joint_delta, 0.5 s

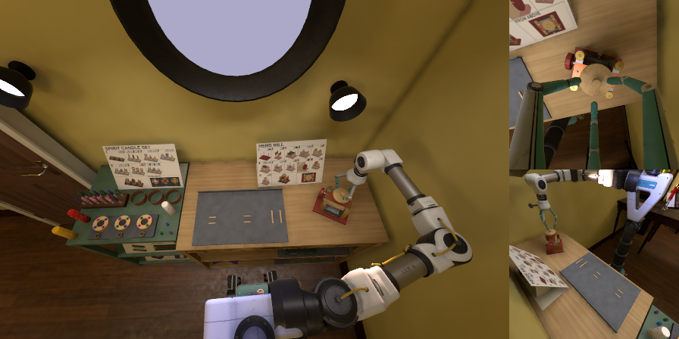R joints 82 79 -86 84 -93 84 -38, 489 -517 229, 3 -2 -100, -72 -69 -1, 60, tips 0 -36 200, 31 18 200, -31 18 200. Torso joints 527. Base. Camera 45 -19 1188, 54 -4 -84, -8 -100 -1

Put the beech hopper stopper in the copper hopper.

R537529541658509585626501t500500500i500500500m500500500 B500500500
